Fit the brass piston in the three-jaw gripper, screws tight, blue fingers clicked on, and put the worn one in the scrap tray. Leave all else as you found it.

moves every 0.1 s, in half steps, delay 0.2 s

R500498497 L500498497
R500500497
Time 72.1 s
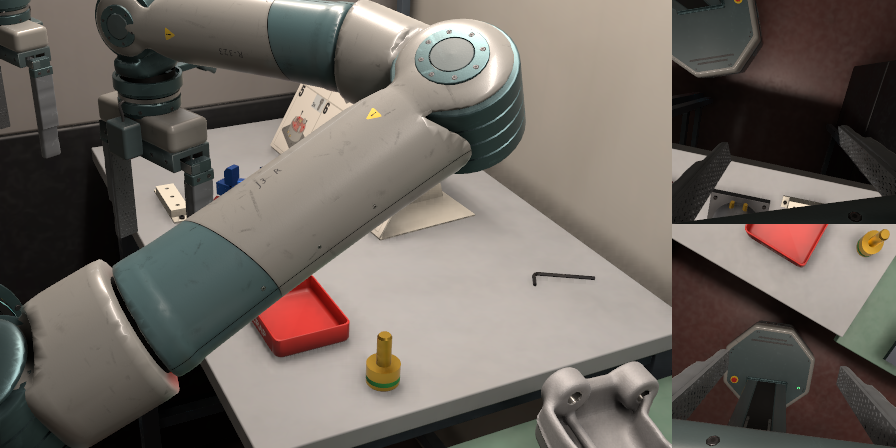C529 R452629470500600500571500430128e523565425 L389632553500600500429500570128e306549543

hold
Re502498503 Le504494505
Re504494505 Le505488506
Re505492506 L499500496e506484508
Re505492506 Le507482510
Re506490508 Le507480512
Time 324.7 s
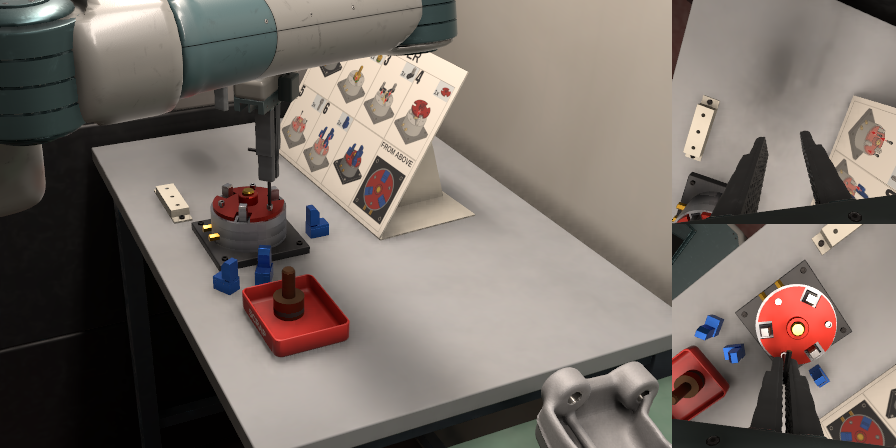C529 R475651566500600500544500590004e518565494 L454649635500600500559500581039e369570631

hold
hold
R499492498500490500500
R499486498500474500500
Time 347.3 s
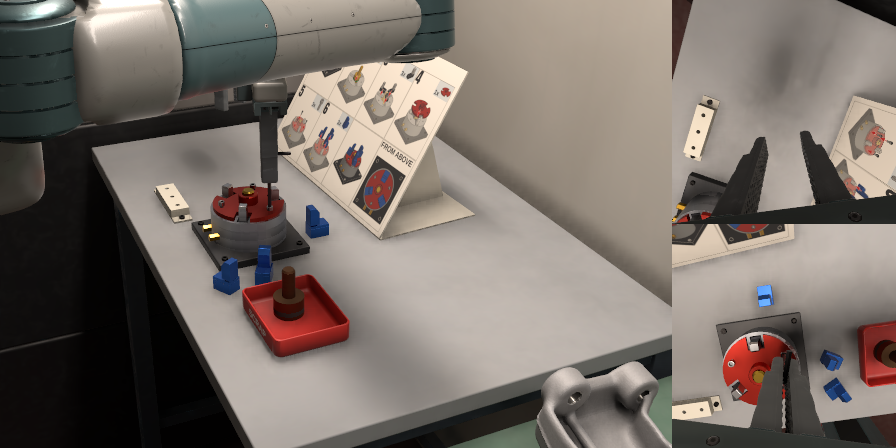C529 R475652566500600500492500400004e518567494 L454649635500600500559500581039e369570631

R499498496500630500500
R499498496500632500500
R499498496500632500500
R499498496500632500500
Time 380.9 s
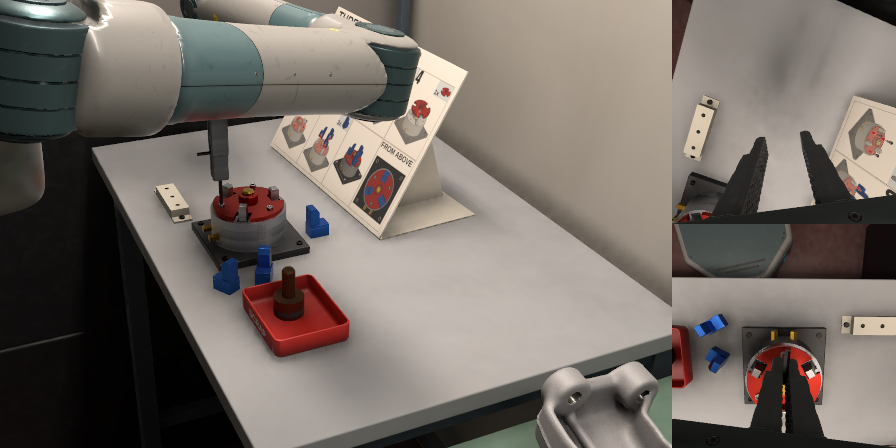C529 R456652568500600500477500597004e508586500 L454649635500600500559500581039e369570631

R500498497500500500500
hold
hold
hold
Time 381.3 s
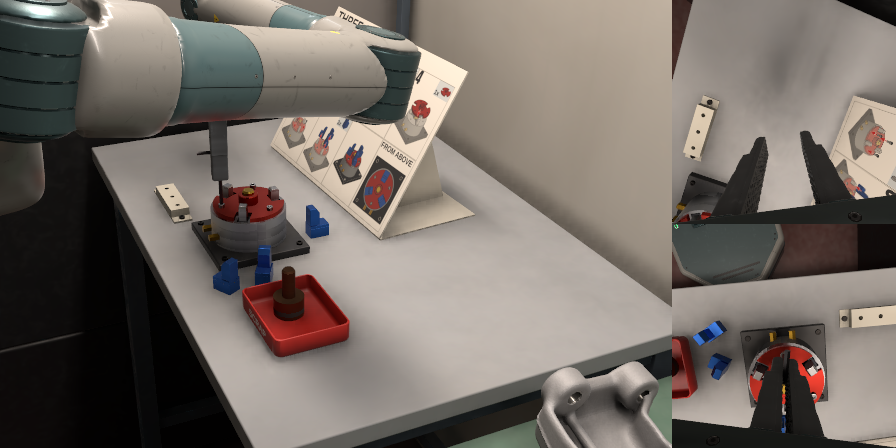C529 R456652568500600500480500598004e508586500 L454649635500600500559500581039e369570631

hold
hold
R499498496500492500500
R500496497502482499500
R500484497502478499500
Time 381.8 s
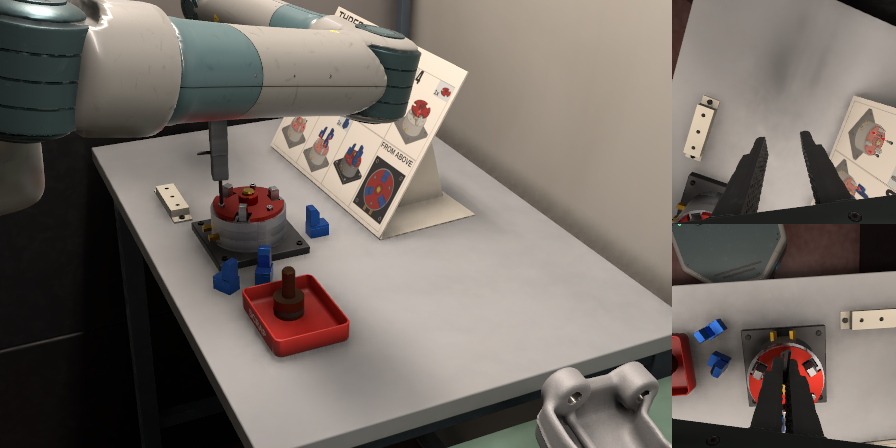C529 R456652568500600500479500598004e508586500 L454649635500600500559500581039e369570631

R499472498500478500500
R501462502500460500500
R504464505500434500500
R509476509500404500500
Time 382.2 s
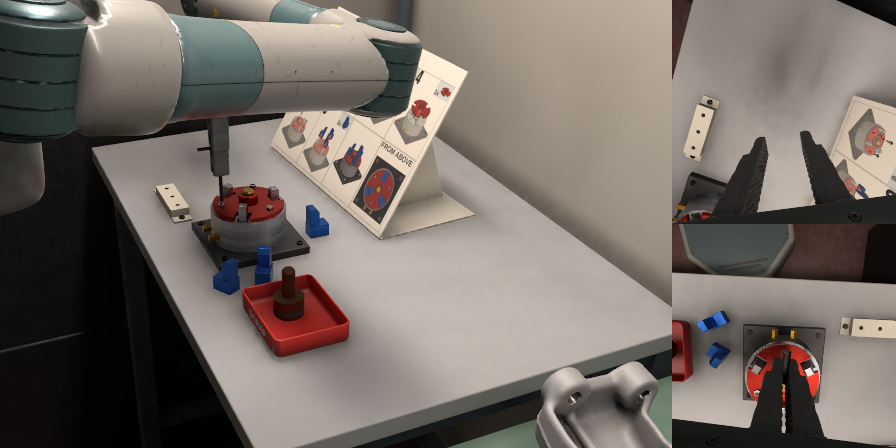C529 R456648568500600500462500593004e509583501 L454649635500600500559500581039e369570631

R510490510500386500500
R511498512500376500500
R509500513503372500500
R509500513503370500500
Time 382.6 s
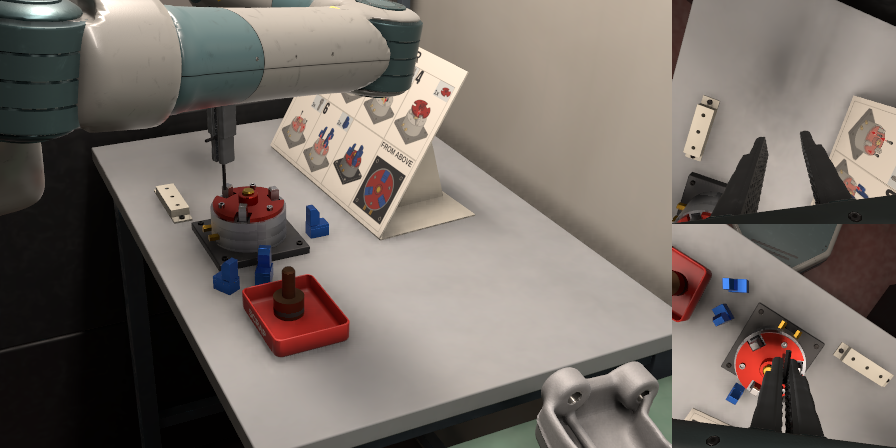C529 R458646570500600500419500559004e509579502 L454649635500600500559500581039e369570631

R509500513501370502500
R510500510500370500500
R511500512500372500500
R511502512502372499500
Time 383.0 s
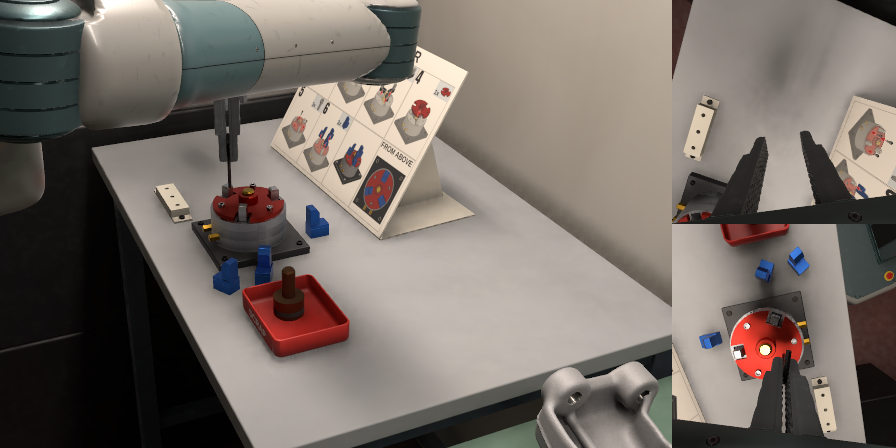C529 R460646573500600500404499474004e509575503 L454649635500600500559500581039e369570631

R511502512501372502500
R511500512501370502500
R511500512500370500500
R511500512502370499500
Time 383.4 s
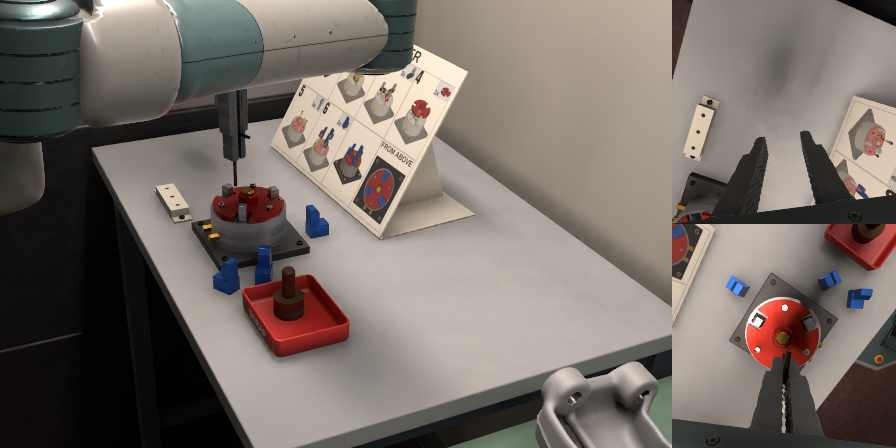C529 R462647576499600500451499413004e508573504 L454649635500600500559500581039e369570631

R509500513502370499500
R509500513500370500500
R509500513500370500500
R511502512500370500500
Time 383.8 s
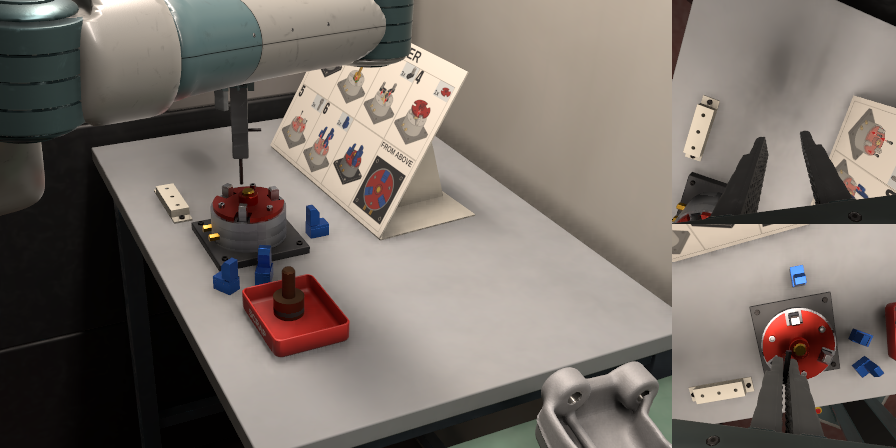C529 R464647578500600500529500404004e507571505 L454649635500600500559500581039e369570631

R511502512502370499500
R511502512502372499500
R510502510500376500500
R510502510500384500500
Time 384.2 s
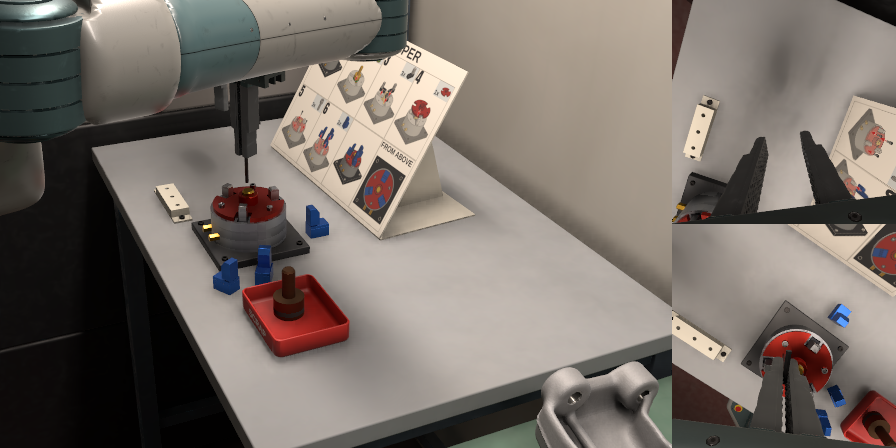C529 R466648581500600500589500454004e506570507 L454649635500600500559500581039e369570631

R506504508500410500500
R504506505502440499500
R500510500502470499500
R500512497500498500500
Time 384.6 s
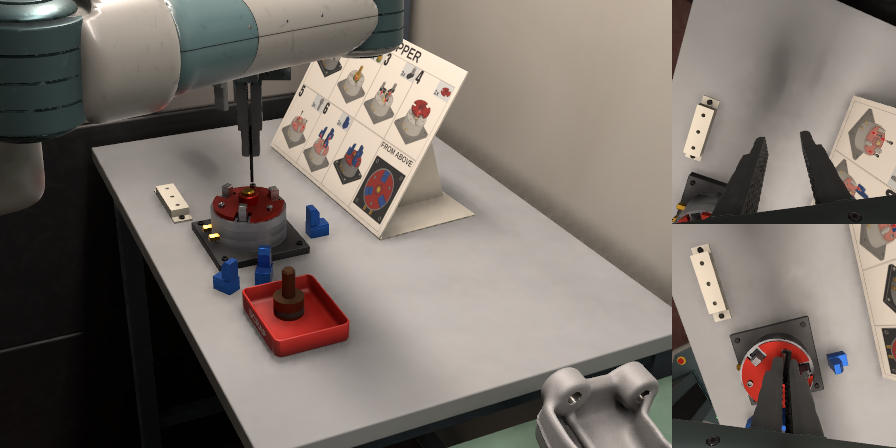C529 R467649583500600500599500511004e505570508 L454649635500600500559500581039e369570631

R499508496500548500500
R500502497500594500500
R500500497500622500500
R500500497501632502500
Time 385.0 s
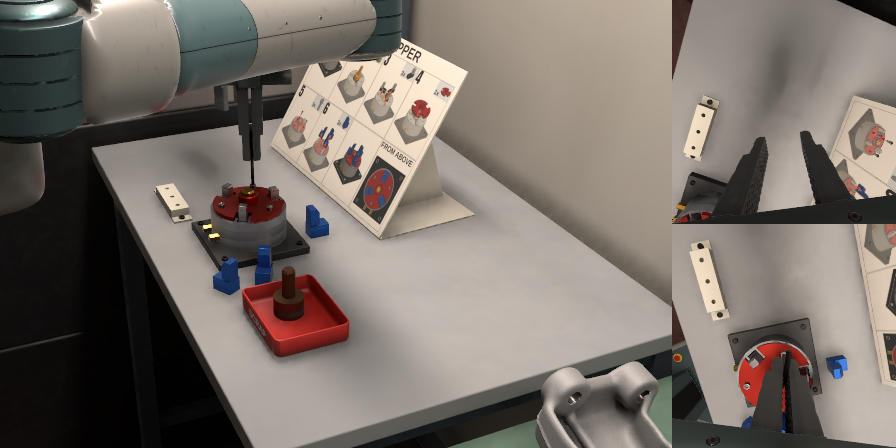C529 R467651583501600500599499490004e504571508 L454649635500600500559500581039e369570631

R500500497500634500500
R499500496502634499500
R499500496500634500500
R499498496500634500500e497520500
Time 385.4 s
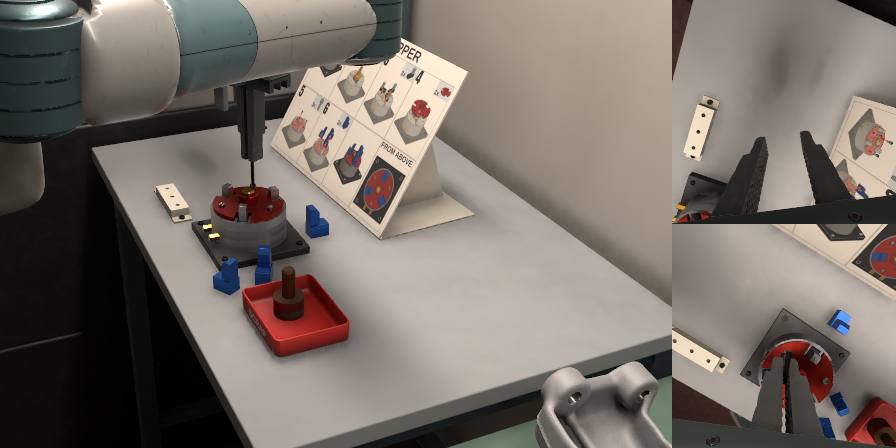C529 R467651583500600499561499420004e504572508 L454649635500600500559500581039e369570631

R500498497500636500500
R499498496500636500500
R499498496500634500500
R499498496502634499500
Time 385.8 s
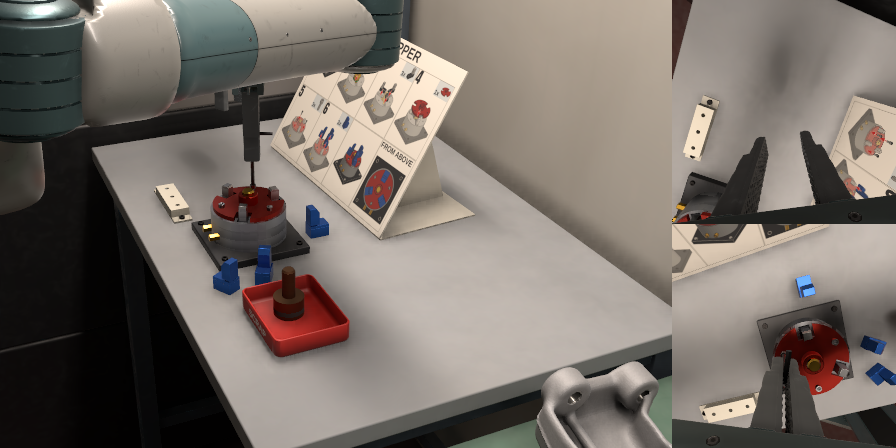C529 R467651583500600499482499402004e504575507 L454649635500600500559500581039e369570631

R499498496500634500500
R499498496500636500500
R499498496500636500500
R499498496500634500500
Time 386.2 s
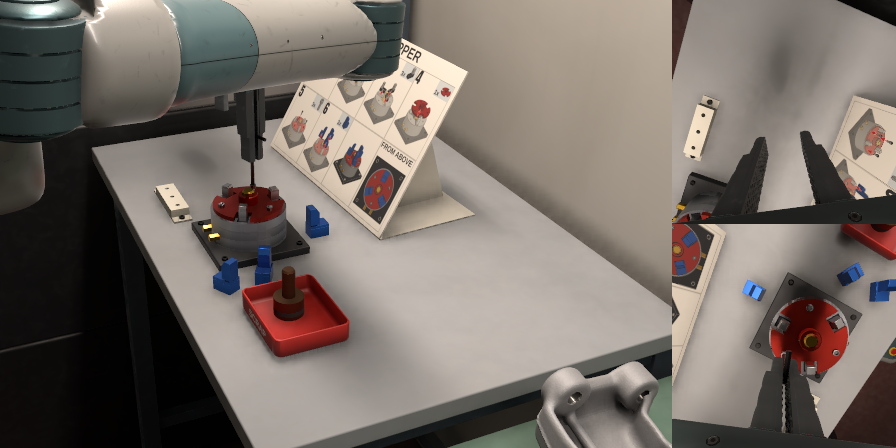C529 R467651583500600500415500447004e505577506 L454649635500600500559500581039e369570631

R499498496500634500500
R499498496500634500500
R498498497500636500500
R498498497500636500500
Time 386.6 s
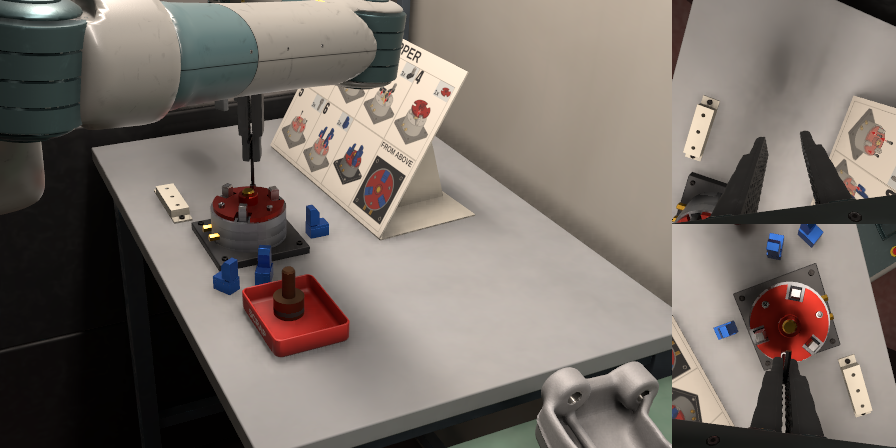C529 R467651583500600500404500527004e505579506 L454649635500600500559500581039e369570631

R498498497500634500500
R499498498500634500500
R499498498500634500500
R499498498500638500500
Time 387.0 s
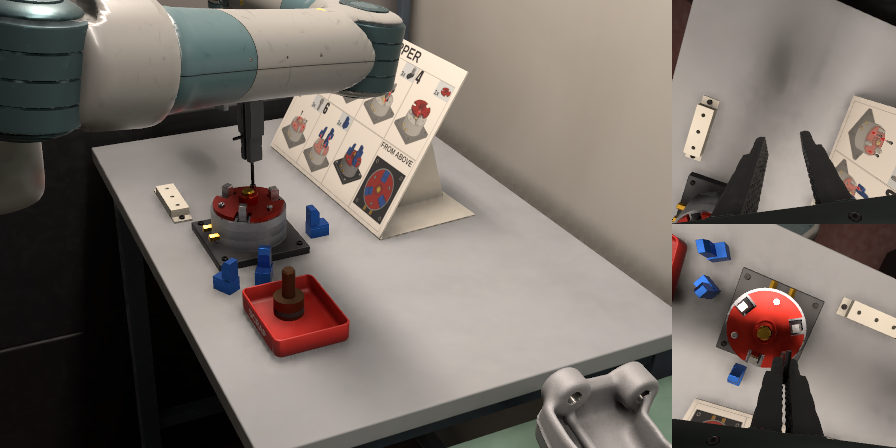C529 R467651583500600500455500590004e504582506 L454649635500600500559500581039e369570631

R500500497500640500500
R500500497500640500500e488532501
R500498497500632500500
R499498496500594500500
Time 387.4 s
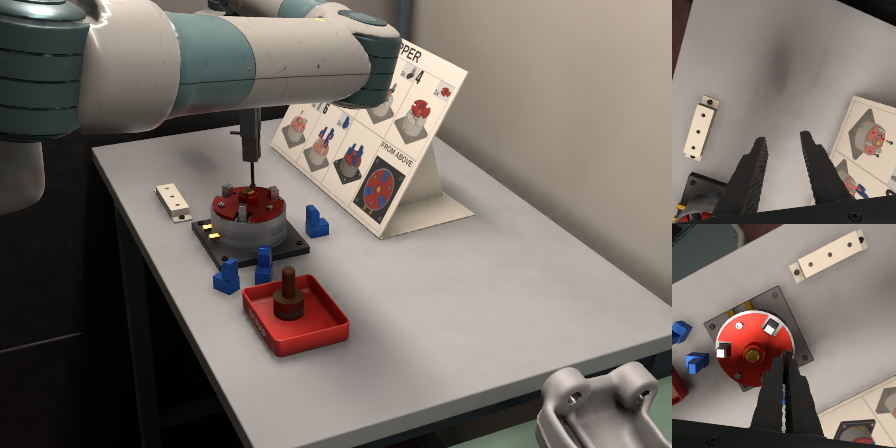C529 R467651583500600500538500592004e503585506 L454649635500600500559500581039e369570631

hold
hold
hold
hold
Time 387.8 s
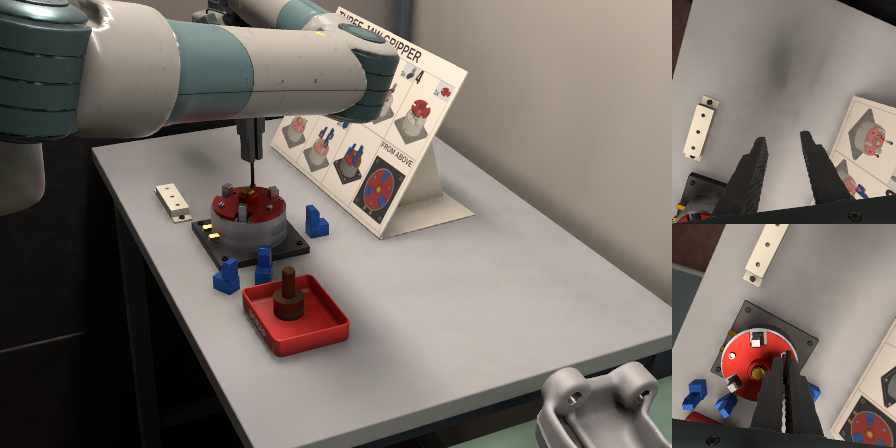C529 R467651583500600500572500569004e502588505 L454649635500600500559500581039e369570631

R498492497500490500500
R499488496500474500500
R499486496500434500500
R500490497500396500500
R499494498500372500500
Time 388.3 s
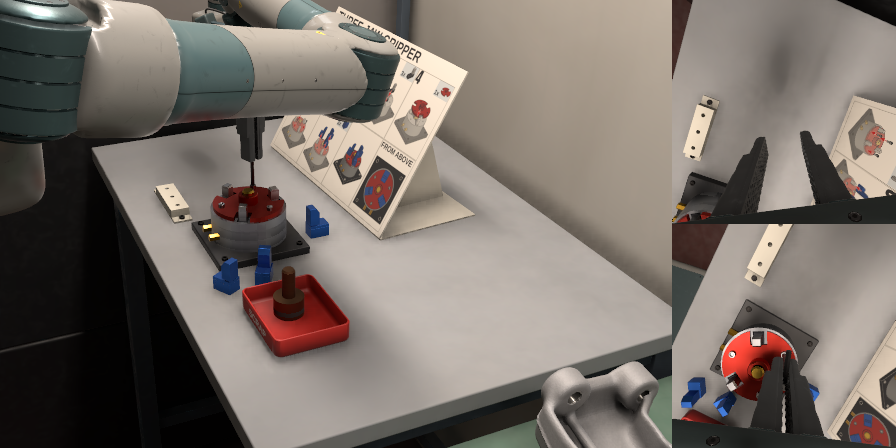C529 R467650583500600500565500576004e503587506 L454649635500600500559500581039e369570631

R499498498501362502500
R499498496501360502500
R500498497501360502500
R499498496500362500500
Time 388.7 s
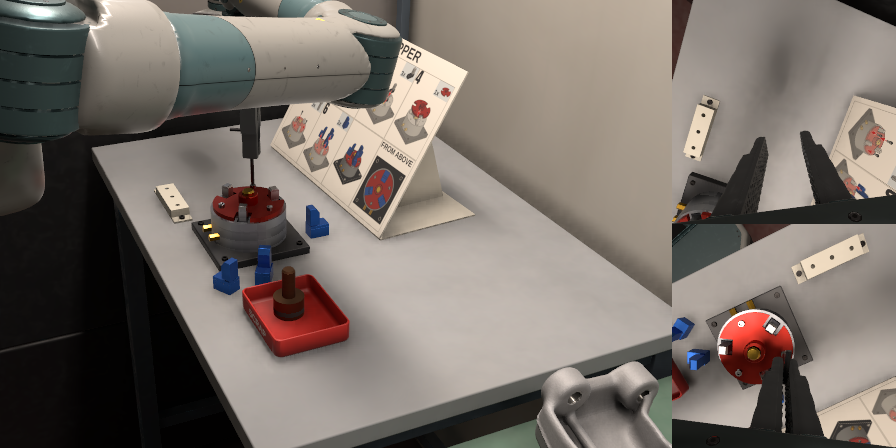C529 R467650583500600500504500600004e503583506 L454649635500600500559500581039e369570631

R500496497503364500500
R500496497503366500500
R499498496501366502500
R499498496500366500500
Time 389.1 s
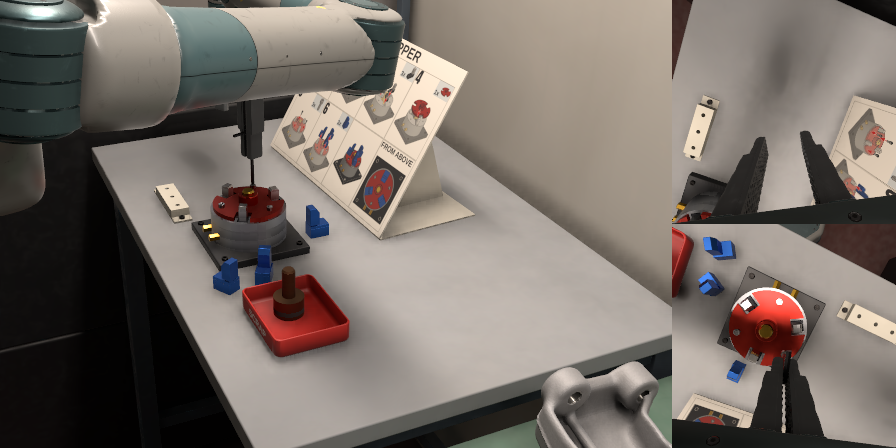C529 R467650583500600500420500560004e505579506 L454649635500600500559500581039e369570631

R500498497500366500500
R500496497500366500500
R500498497500366500500
R500498497501366502500
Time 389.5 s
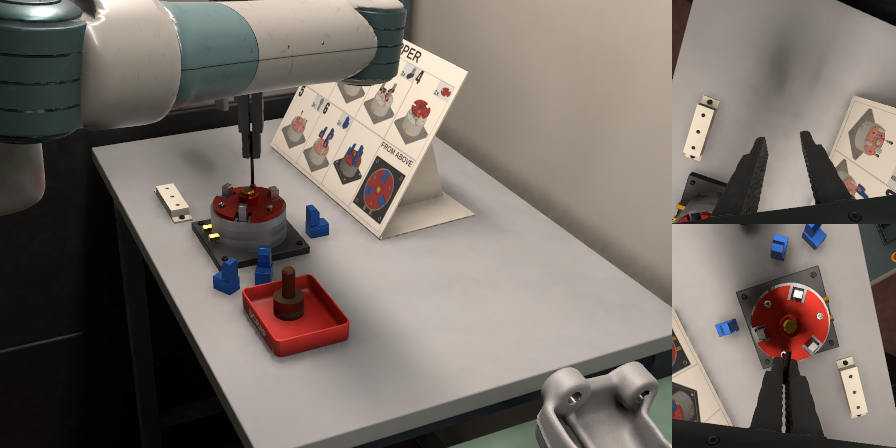C529 R467650583500600500402500482004e505576506 L454649635500600500559500581039e369570631

R499498498501366502500
R500496497500366500500
R500498497500366500500
R498498497500364500500
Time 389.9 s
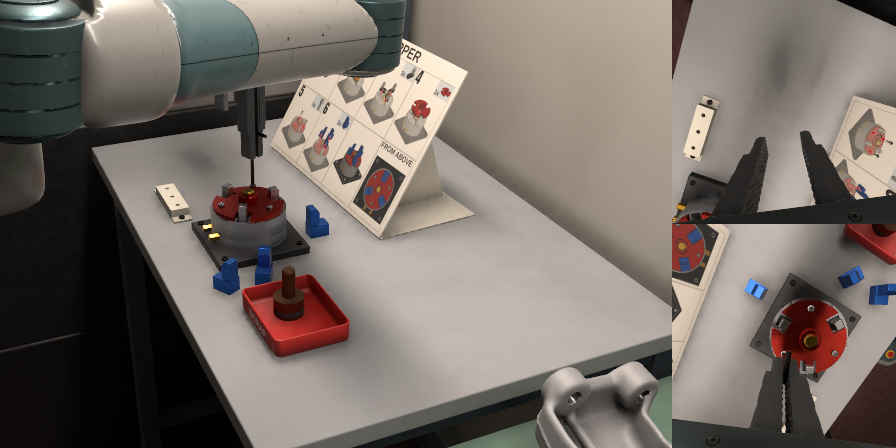C529 R468650583499600500447500415004e505574507 L454649635500600500559500581039e369570631

R498498497500364500500
R498496497500366500500
R500496497500366500500
R500498497500366500500
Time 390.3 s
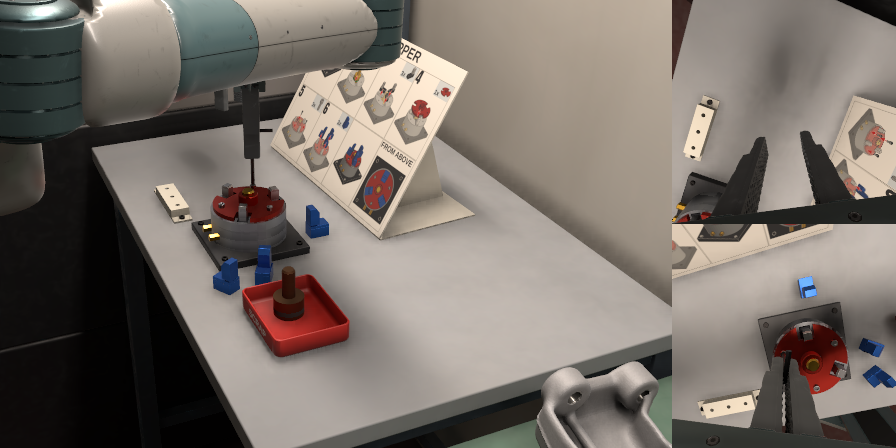C529 R467650583500600499527499404004e505572507 L454649635500600500559500581039e369570631

R500498497501366502500
R498500497501376502500
R498504497500416500500
R498510497500470500500
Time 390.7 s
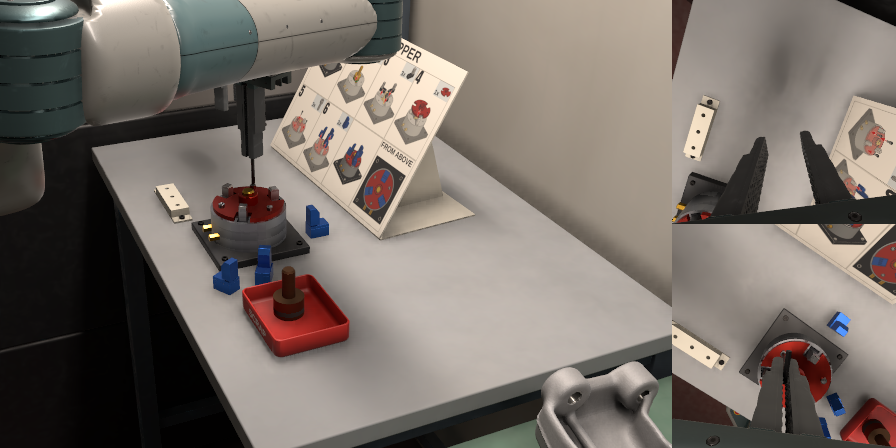C529 R468650583500600499584500446004e505571507 L454649635500600500559500581039e369570631

R500508497500540500500
R500504497502592499500
R500500497502624499500
R500498497500634500500
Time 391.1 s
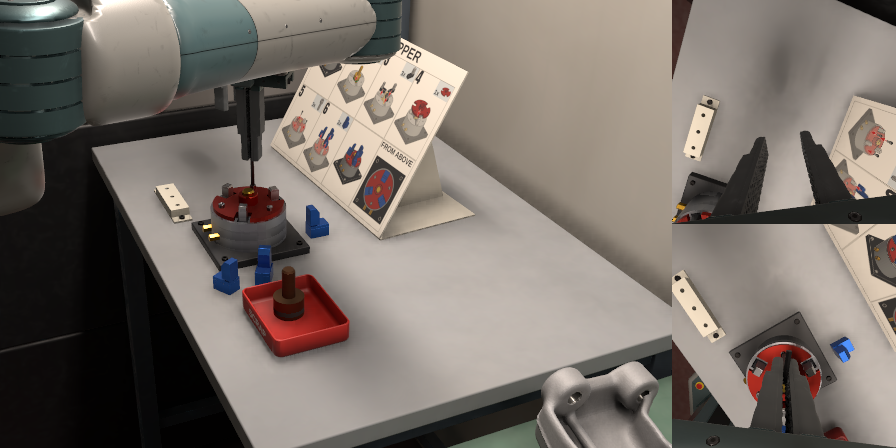C529 R467651583500600499593500463004e504572508 L454649635500600500559500581039e369570631

R500498497500636500500
R499498496500638500500e497518500
R499498496502638499500
R499498496502638499500
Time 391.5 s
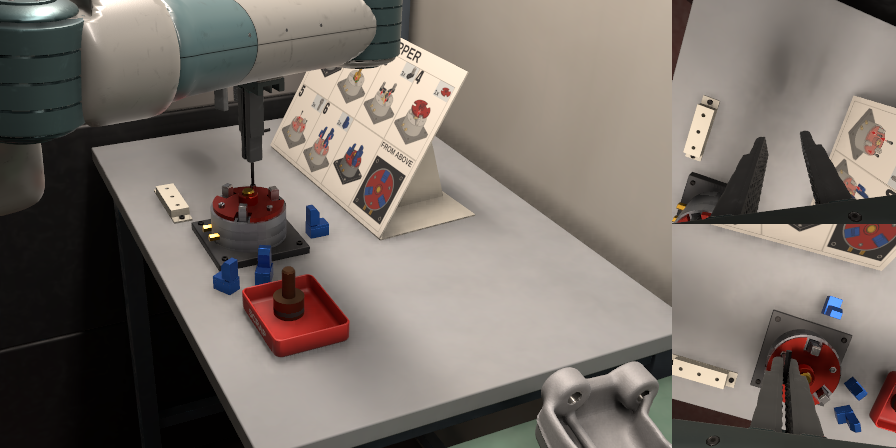C529 R467651583500600499537499407004e504574507 L454649635500600500559500581039e369570631

R499498496500636500500
R499498496500636500500
R499498496500636500500
R499500496500638500500
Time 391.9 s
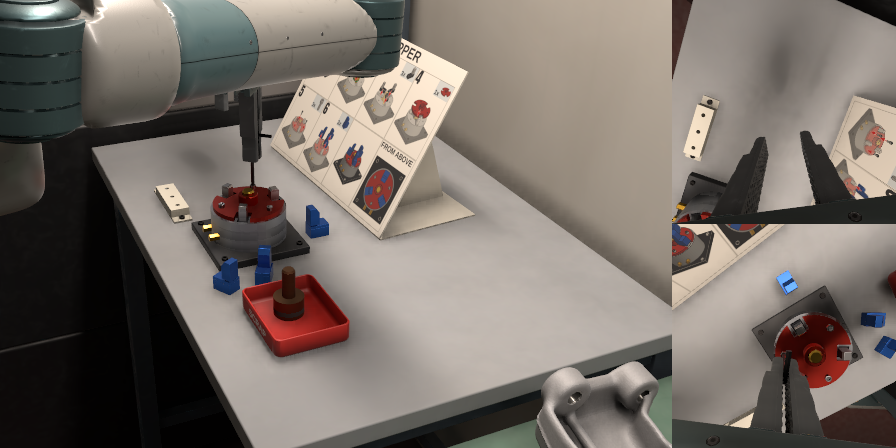C529 R467651583500600500464500407004e505575507 L454649635500600500559500581039e369570631

R499500496500638500500
R499498496500638500500
R499498496500638500500
R499498496500638500500
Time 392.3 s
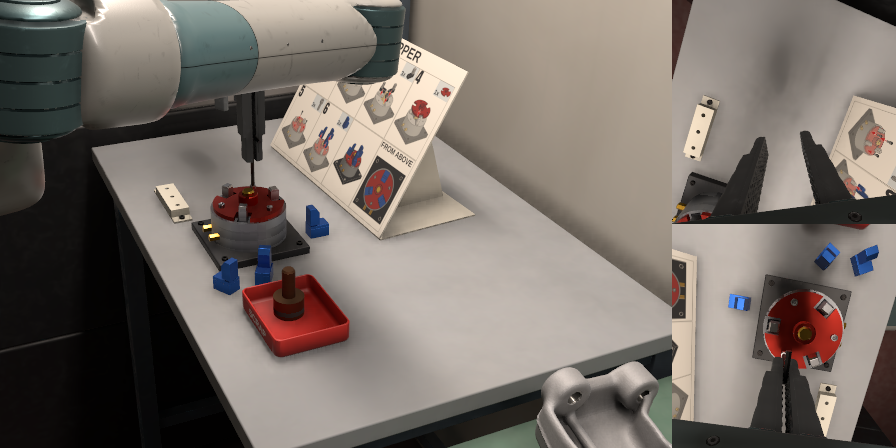C529 R467651583500600500406500465004e505577506 L454649635500600500559500581039e369570631

R498498497500636500500
R498500497500636500500e491526501
R498500497500638500500
R498498497500638500500
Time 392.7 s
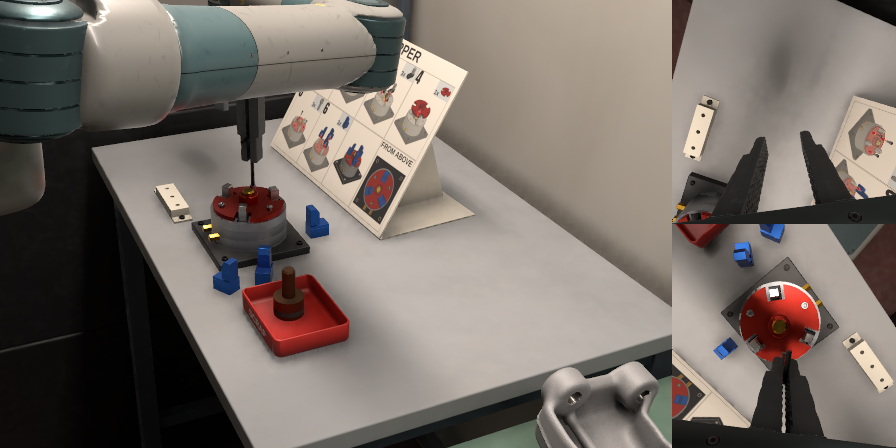C529 R467651583500600500417500556004e504581506 L454649635500600500559500581039e369570631

R499498498500638500500
R499498498500636500500
R499498498500636500500
R500498497500636500500
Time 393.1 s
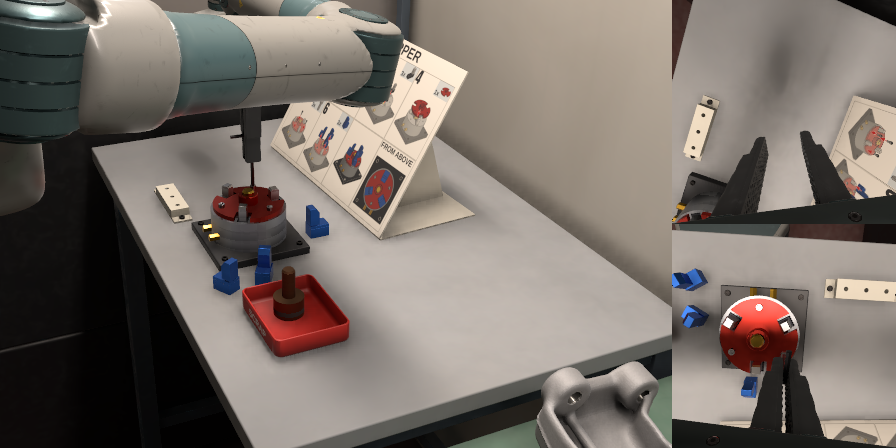C529 R467651583501600500488500599004e503585506 L454649635500600500559500581039e369570631

R500500497500632500500
R500498497500596500500
R499498496500550500500
hold
